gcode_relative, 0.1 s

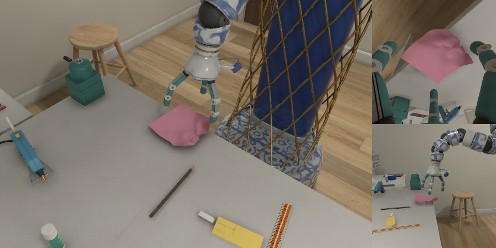R 615 -19 79, 17 -6 -98, 94 31 14, 133, tips 0 -75 147, 64 37 147, -65 37 147. Camera 1129 370 618, -56 -46 -69, -64 77 1

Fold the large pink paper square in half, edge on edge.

G91 G1 X-3.1 Y-0.7 Z-1.2 A-0.9 B-0.2 C3.9 S133.3
